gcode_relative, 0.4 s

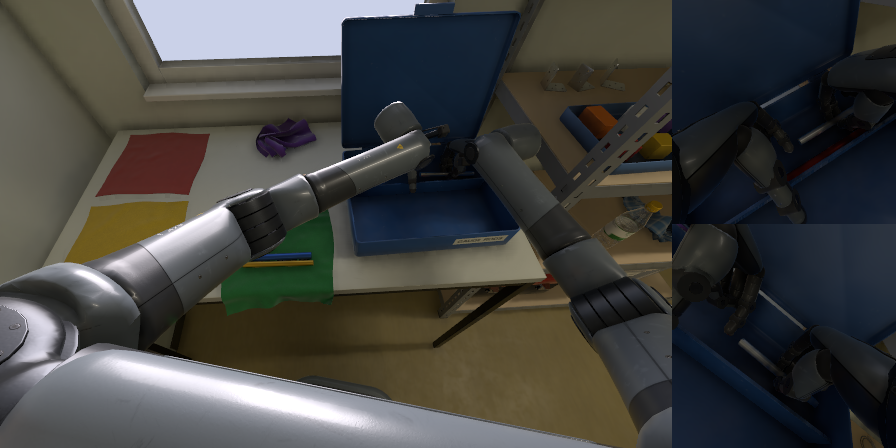R 722 -195 824, 1 6 -100, 93 36 4, 7, tips 17 35 124, 25 59 125, 6 58 125, -13 42 57. L 688 -92 838, -16 -35 -92, -97 -14 22, 53, tips 9 27 115, 24 -49 122, 6 -36 73, -12 -33 67. Base. Head 10 56. Camera 120 13 1398, 55 10 -83, 17 -99 0

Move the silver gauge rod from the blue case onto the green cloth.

T1 G91 G1 X-0.5 Y3.9 Z11.5 A-1.3 B-0.7 C-0.4 S0.0
T2 G91 G1 X-3.8 Y6.3 Z7.8 A0.6 B-0.9 C-0.5 S53.0
